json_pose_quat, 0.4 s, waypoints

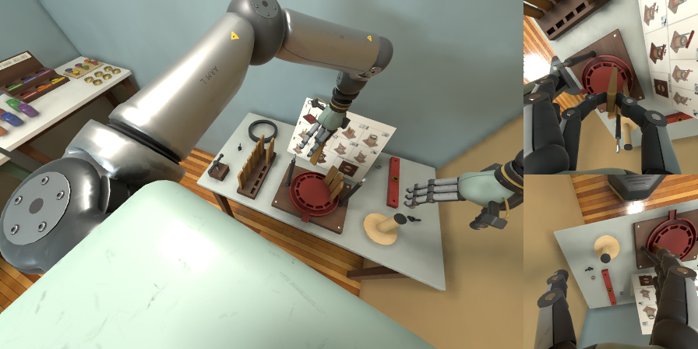R 496 -275 370, -1 0 -100, 0 100 0, 126, tips 0 -75 145, 23 74 147, 0 74 147, -23 74 147. L 624 82 303, -8 3 -100, 91 -40 -9, 5, tips 0 13 144, 23 -80 144, 0 -9 146, -23 -86 142. Base. Camera 115 35 798, 45 28 -85, 52 -85 0
{"right": {"position": [0.496, -0.275, 0.370], "rotation": [0.003, 0.002, -1.000, -0.002], "gripper": 0.126, "thumb": [0.000, -0.075, 0.145], "index": [0.023, 0.074, 0.147], "middle": [0.000, 0.074, 0.147], "ring": [-0.023, 0.074, 0.147]}, "left": {"position": [0.624, 0.082, 0.303], "rotation": [0.037, -0.835, -0.549, 0.025], "gripper": 0.005, "thumb": [0.000, 0.013, 0.144], "index": [0.023, -0.080, 0.144], "middle": [0.000, -0.009, 0.146], "ring": [-0.023, -0.086, 0.142]}, "base": [0.000, 0.000, 0.000]}

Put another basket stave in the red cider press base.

{"right": {"position": [0.497, -0.275, 0.370]}, "left": {"position": [0.640, 0.032, 0.235], "rotation": [0.029, -0.684, -0.729, 0.030], "gripper": 0.000, "thumb": [0.000, -0.010, 0.132], "index": [0.023, -0.078, 0.145], "middle": [0.000, 0.025, 0.123]}}
